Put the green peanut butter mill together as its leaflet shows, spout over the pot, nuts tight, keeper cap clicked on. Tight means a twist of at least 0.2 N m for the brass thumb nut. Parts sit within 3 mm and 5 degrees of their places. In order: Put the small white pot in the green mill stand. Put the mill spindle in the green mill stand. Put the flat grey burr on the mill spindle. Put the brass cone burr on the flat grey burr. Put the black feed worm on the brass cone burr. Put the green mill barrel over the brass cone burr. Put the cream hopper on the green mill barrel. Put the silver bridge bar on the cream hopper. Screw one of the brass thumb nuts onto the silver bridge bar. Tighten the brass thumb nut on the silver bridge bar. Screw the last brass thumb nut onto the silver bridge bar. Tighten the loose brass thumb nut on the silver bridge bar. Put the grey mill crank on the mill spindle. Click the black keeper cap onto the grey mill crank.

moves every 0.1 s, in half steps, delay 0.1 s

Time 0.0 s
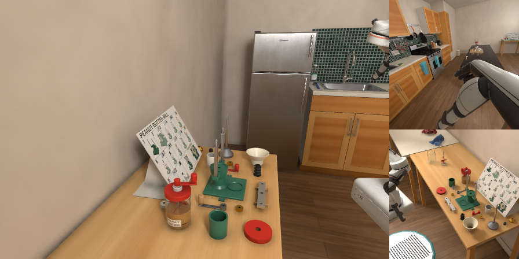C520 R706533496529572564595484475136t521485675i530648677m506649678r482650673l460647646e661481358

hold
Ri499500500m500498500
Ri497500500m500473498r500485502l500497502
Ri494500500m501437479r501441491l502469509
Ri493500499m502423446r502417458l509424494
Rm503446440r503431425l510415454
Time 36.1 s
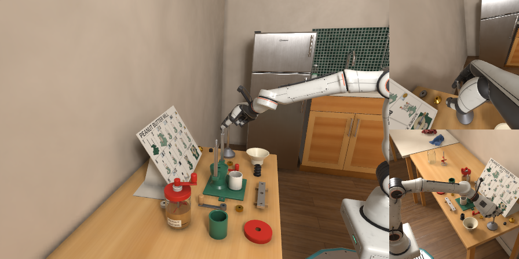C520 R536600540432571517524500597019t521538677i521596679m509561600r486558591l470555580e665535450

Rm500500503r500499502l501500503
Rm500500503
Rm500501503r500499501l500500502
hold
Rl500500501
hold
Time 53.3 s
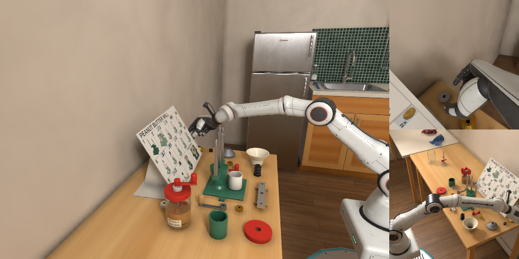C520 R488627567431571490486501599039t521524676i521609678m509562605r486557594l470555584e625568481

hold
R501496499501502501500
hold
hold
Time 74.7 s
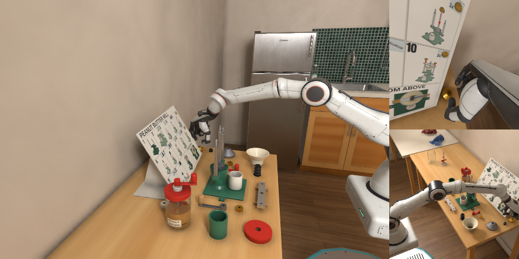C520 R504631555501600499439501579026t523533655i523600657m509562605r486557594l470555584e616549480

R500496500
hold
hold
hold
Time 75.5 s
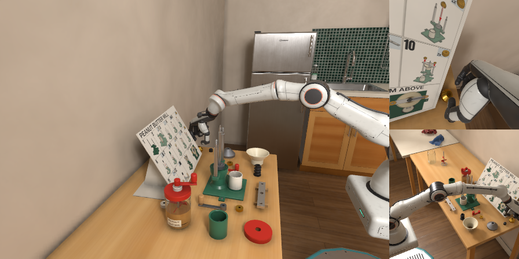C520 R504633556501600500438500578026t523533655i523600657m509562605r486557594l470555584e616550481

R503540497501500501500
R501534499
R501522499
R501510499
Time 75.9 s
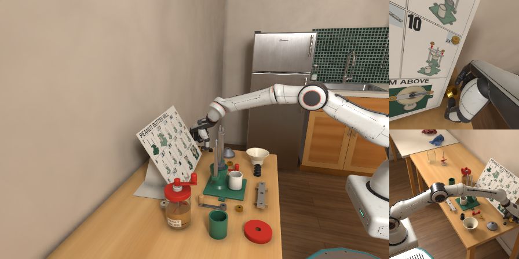C520 R504641556500600500438500578026t523533655i523600657m509562605r486557594l470555584e615552481

hold
hold
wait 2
R503502500
R503504500
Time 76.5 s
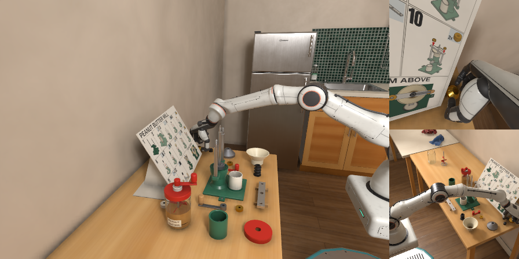C520 R504642556500600500438500578026t523533655i523600657m509562605r486557594l470555584e615553481

R501506499
R501504499
R501504499
R501504499
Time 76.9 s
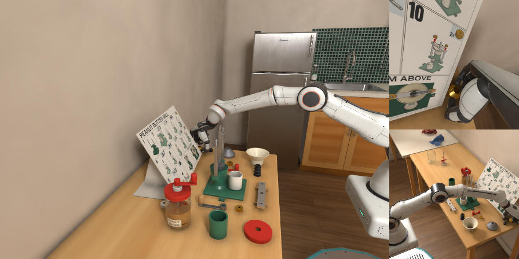C520 R504643556500600500438500578026t523533655i523600657m509562605r486557594l470555584e615553481

R501506499
R501508499
R501498499
R503496497
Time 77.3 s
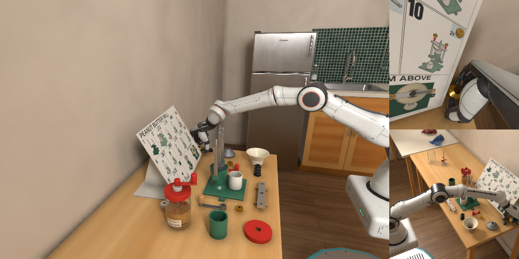C520 R504644556500600501438499578026t523533655i524599656m509562605r486557594l470555584e615553481

Ri500501501
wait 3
Rt501507500i501495500
hold
Ri501495500
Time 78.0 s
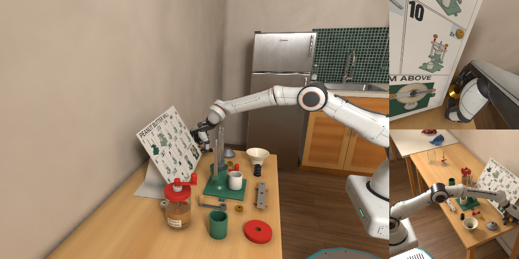C520 R504643556500600501438500578025t524534655i524599657m509562605r486557594l470555584e615553481

Rt500501499i500498499
R501502499t500505497i501494497m500500497r500501497l500501498
Rt500510496i501489495m500499495r500500496l501500496
R501502499t501511497i502489496r500500496l501501496
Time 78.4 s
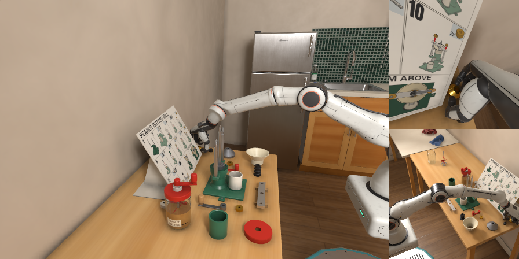C520 R504644556500600500438500578021t524537654i524597656m509562604r486557592l470556583e615553481

Rt501511497i502489497m500500495r500500496l501501496
R503502500m501500495r500500496l501501496
Rr500500496
R501504499m500500496r499501496l500501497
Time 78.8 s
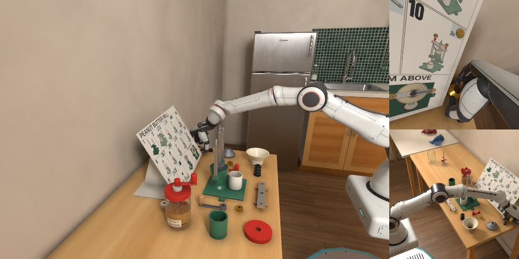C520 R504644556500600500438500578020t524537654i525596656m509561597r486557587l471557578e614553481

Rm500500496r499501496l500500497
Rm500500496r500501496l500501497
Rm500501497r500501497l500501497
hold
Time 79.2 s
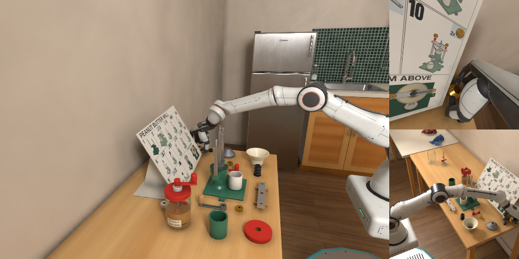C520 R504644556500600500438500578020t524537654i525596656m509561592r486558582l470558574e614553481

Rm500502498r499502498l499501499
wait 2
R501480499m500501499r500502499
R504460499
R510438493501504501500
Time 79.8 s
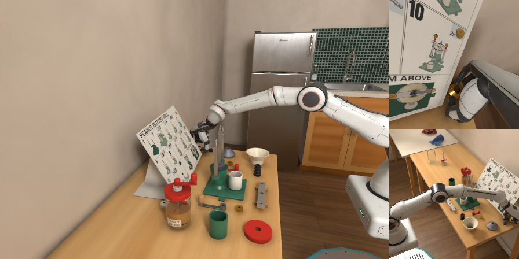C520 R504643556500600500438500578021t524537654i525596656m509563590r486560580l468559572e615553481

R519430488500510500500t501513496i501489496
R522424480500514500500
R525426471501514499500
R526422457500516497500
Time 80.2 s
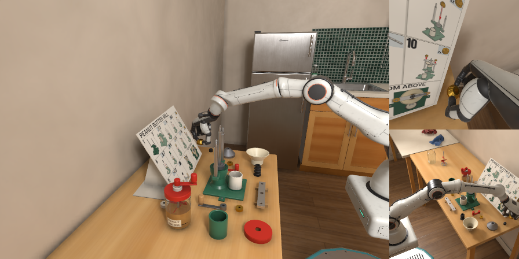C520 R507630553499600500443499582021t524537655i524595656m509564589r486561579l468559572e618544478

R525422444500518497500
R523422430500518497500
R519426420500518497500
R516430414499518496500
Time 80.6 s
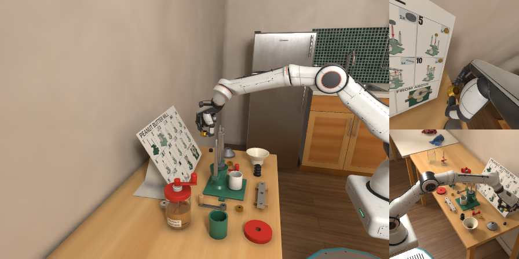C520 R512614542499600501454499589021t524537655i524595656m509564589r486561579l468559572e624532469

R515432410499520496500
R514432409499524496500
R512430410499526496500
R512428410499528496500
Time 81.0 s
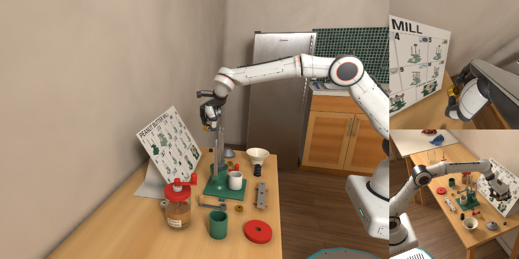C520 R515599523500600501469499595021t524537655i524595656m509564589r486561579l468559572e628525459

R514430411499530496500
R514430411500530497500
R515430410500528497500
R515434407497526497500
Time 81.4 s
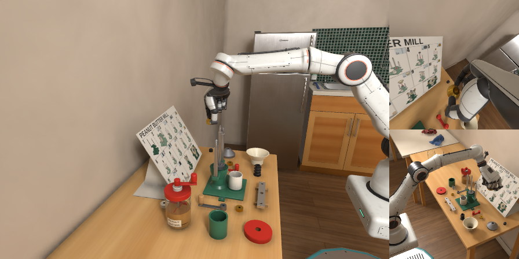C520 R517584504500600501491499600021t524537655i524595656m509564589r486561579l468559572e627523451

R514438406497524497500
R515446404499522499500
R518454402499522499500
R520472403499524499500
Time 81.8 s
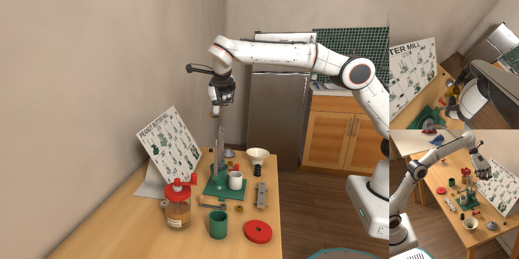C520 R520571484500600501510499600021t524537655i524595656m509564589r486561579l468559572e624525443

R516498412497526497500
R512522442497520497500
R508534473497510497500
R507524493497504497500
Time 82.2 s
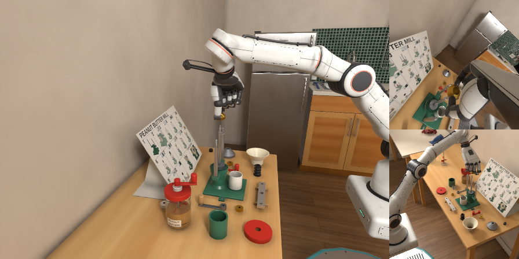C520 R522570466499600501527499596021t524537655i524595656m509564589r486561579l468559572e620530437

hold
hold
hold
hold
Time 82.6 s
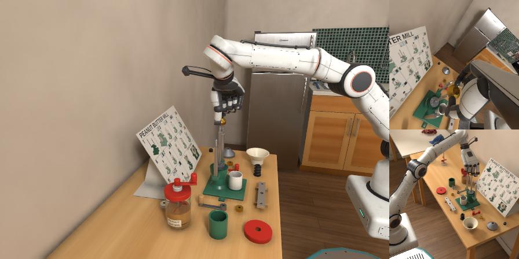C520 R523573465500600500529500596021t524537655i524595656m509564589r486561579l468559572e619530436

hold
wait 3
R506498503497500503500
R504498504494500505500
R504498504493500507500
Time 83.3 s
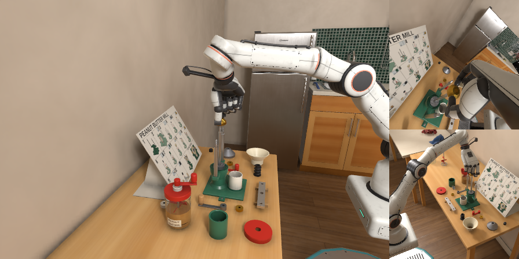C520 R523573465499600499529501596021t524537655i524595656m509564589r486561579l468559572e620529437

R504498504491500505500
R504498504491500505500
R504498504493500507500
R504504504493500507500
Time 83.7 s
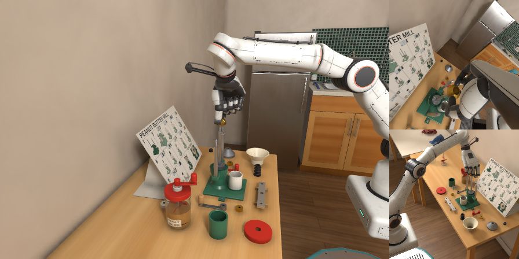C520 R523574465495600493528508596021t524537655i524595656m509564589r486561579l468559572e623526438

R504512504494500505500
R504522504
R504526502500500503500
R506524500502500511500t502513494i502489497
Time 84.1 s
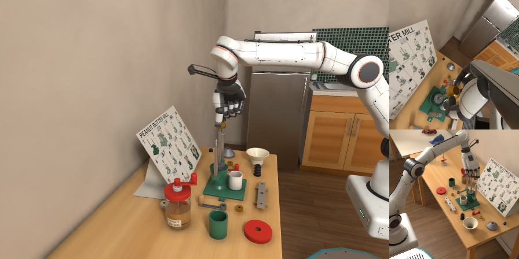C520 R523578465493599489528512595021t524537655i524595656m509564589r486561579l468559572e626523440

R507516499506500521500
R508510500509500530500
R508508500509500533500
R510508499510498534500
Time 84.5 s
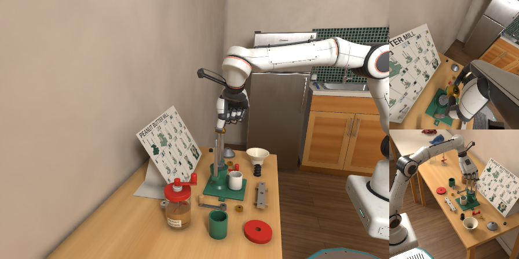C520 R522582466476597494526512596021t524538655i524596657m509564589r486561579l468559572e636516439

R508508500510498534500
R507510499509500533500
R507510499509500533500
R508512500510500534500
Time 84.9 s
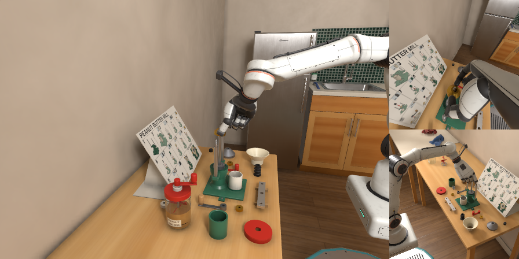C520 R522585466453588500522511597021t525538655i524596657m509564589r486561579l468559572e650509438

R508516500509500533500
R508520500509500533500
R507526502509500533500
R506534503507498529500
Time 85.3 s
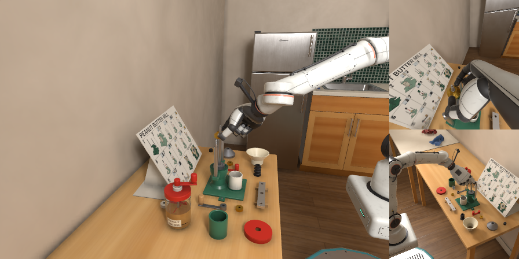C520 R522587465432573506519509598021t525537655i524595657m509564589r486561579l468559572e659506438

R503544503505498523500
R503556503
R501568504500500503500
R498578507
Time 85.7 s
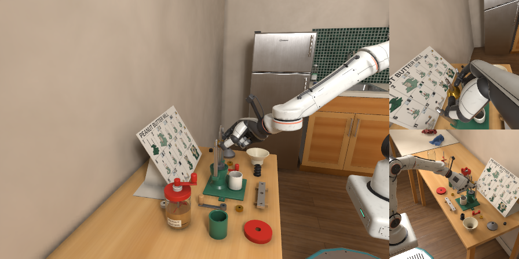C520 R522597465423563509518508598021t525537655i524594657m509564589r486561579l468559572e659506437

R500572506
R498556507
R498528507
R500508506497498497500
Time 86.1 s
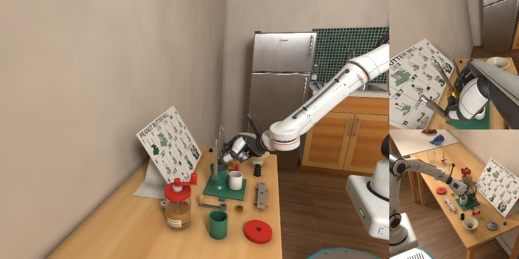C520 R522610465423563509518507598021t525536655i524594657m509564589r486561579l468559572e651509436

hold
hold
R498504507497498497500t499514495
R497506506496498496500
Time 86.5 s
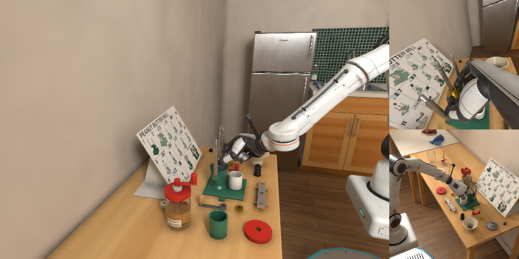C520 R522611465424564510519507598021t525536655i524594657m509564589r486561579l468559572e650509436

R498508504495500494500
R498508504496500493500
R498508504496500493500
R498504504496500493500
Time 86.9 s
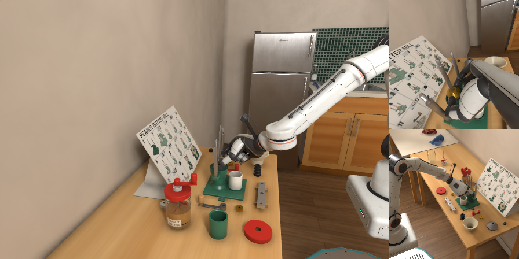C520 R522613465427567511521508597021t524537655i524594657m509564589r486561579l468559572e649509436

R500504506496500493500
R500504506495500494500
R498502504497500497500
hold
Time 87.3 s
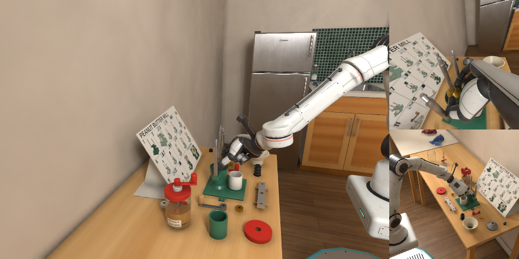C520 R522614465430570510523509597021t523537655i524594657m509564589r486561579l468559572e647510436

hold
R501498504
hold
R501502504
R501506504
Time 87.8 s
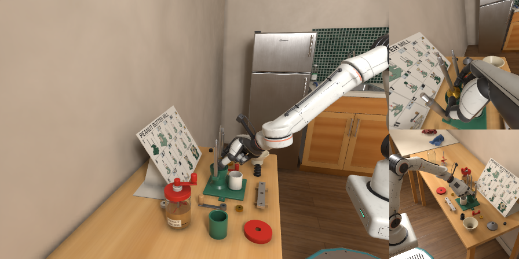C520 R522614465430571511523509597021t523537655i524595657m509564589r486561579l468559572e647510435

R500508506
R500508506
R501510504
R501510504
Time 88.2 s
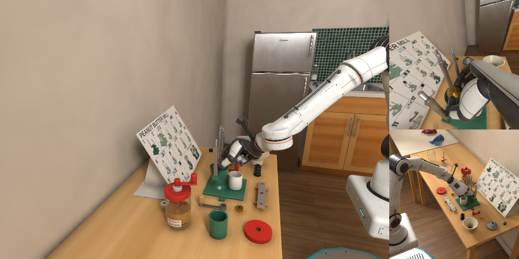C520 R522615465430570511524509597021t523537655i524595657m509564589r486561579l468559572e646511435

R501498501499500499500
R500496503
hold
hold
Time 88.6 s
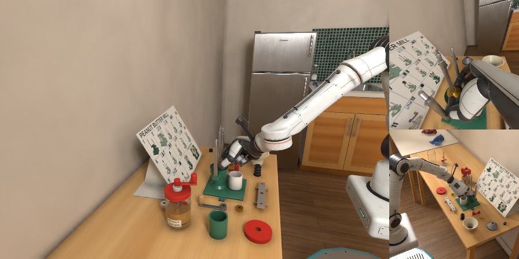C520 R522615465430571511524509597021t523537655i524595657m509564589r486561579l468559572e646511435

Rt502513495i501490495
hold
R501498504t501509497i501493497
Rt500502500i501498500
R501498504499498501500t499499500i500501500
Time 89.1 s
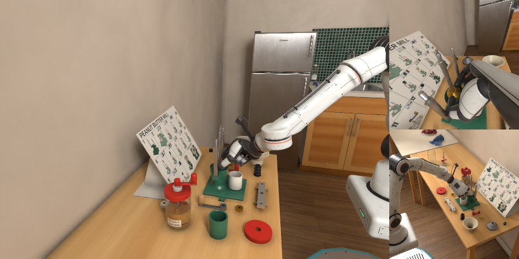C520 R522615465430571511524509597021t523537655i524595657m509564589r486561579l468559572e646511435

Rt499498500i500502500
Rt500498499i500503500
R501498504499498499500t500498500i500504501
Rt500499500i500505501
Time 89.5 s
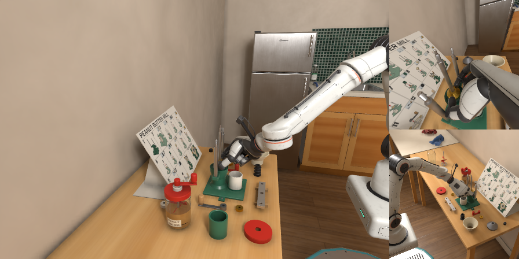C520 R522615465430570510524509597023t523535655i524594656m509564589r486561579l468559572e646511435

hold
Ri500506501
hold
R500498506i499507501
R500498506
R505496506i499507502
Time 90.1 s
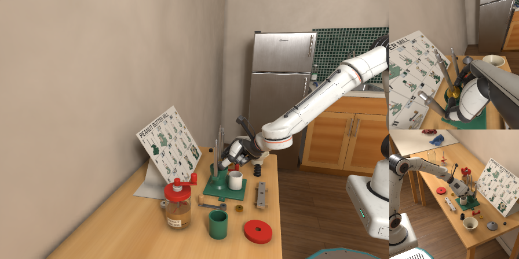C520 R522615465430571510523509597024t523534655i524596656m509564589r486561579l468559572e646510435

R521486502
R538474497i500506501
R556464490i500501500m500499503r500499502l500499502
R561464487i500497499m500499508r500498506l501497504
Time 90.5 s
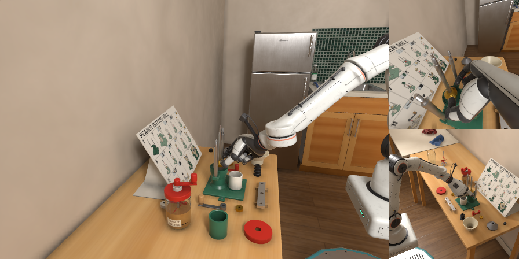C520 R526613465430571510523510597028t523534655i523603658m509564589r486561579l468559572e651508436

R553472487t501501500i500496499m500499508r500498505l502496506
R537482490i500496499m500500509r500498508l501498507
R519490497m500499508r500500506l501500505
R506496500m500499507r500501505l500501504
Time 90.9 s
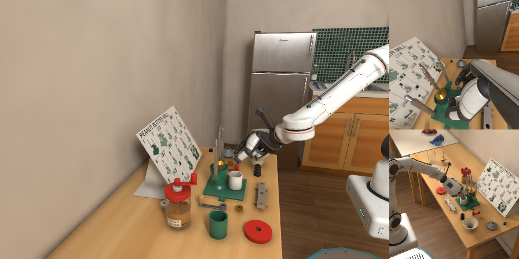C520 R537607462430571509523510597025t523535655i523599657m509563598r486558586l469555579e663505437

R501500501r500500503l501500503
hold
R506494500r500499502l501500502
R514478498r500499502
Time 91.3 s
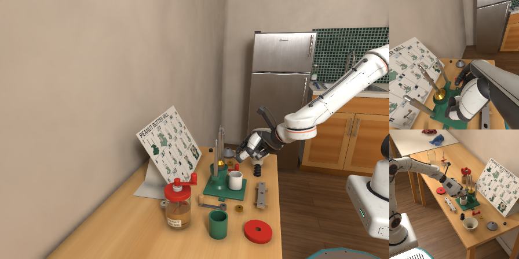C520 R538607462430571509523510597023t524535655i523598657m509562605r486558592l470555584e664505437

R524462497
R537446496
R540440496
R533448497
